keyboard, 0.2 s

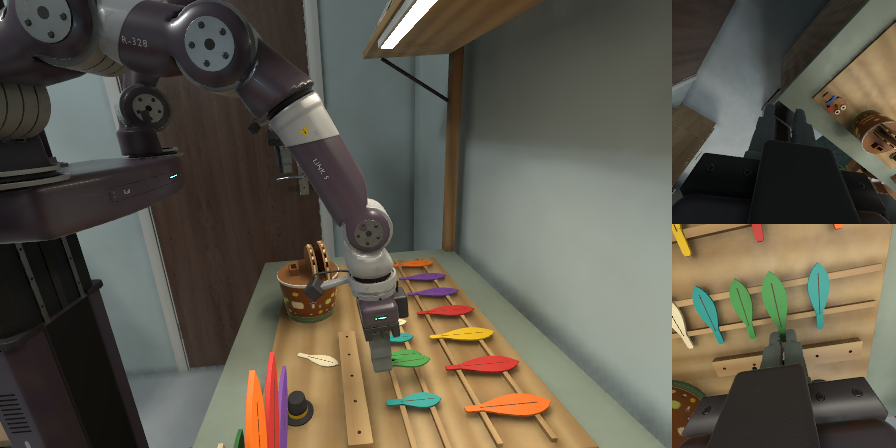R 48 356 416, 7 100 0, 7 0 -100, 8. L -169 121 1015, 3 100 -1, 56 -2 -83, 24. Base. Camera 413, -2 30 96, 100 6 0

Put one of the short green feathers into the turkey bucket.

R> a7 r25 w20 k1 q6 l11 x8 L> d18 r3 s39 k2 q11 l2
